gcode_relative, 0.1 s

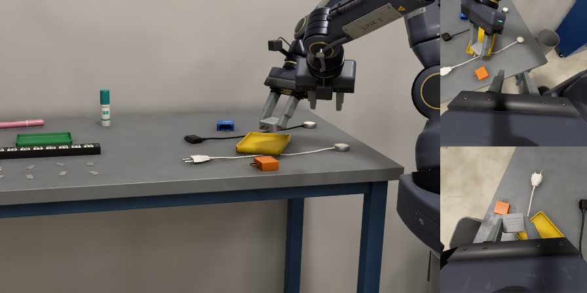R 299 -485 940, 50 22 -83, 38 -93 -2, 45. L 255 -323 1011, -37 -61 -70, -86 51 0, 40. Camera 918 950 1304, -31 -91 -26, -95 32 2

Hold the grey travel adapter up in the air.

T1 G91 G1 X-16.0 Y6.9 Z0.6 A0.2 B-0.8 C3.9 S34.6
T2 G91 G1 X-4.4 Y-9.4 Z-4.1 A0.8 B-0.4 C-1.3 S40.3
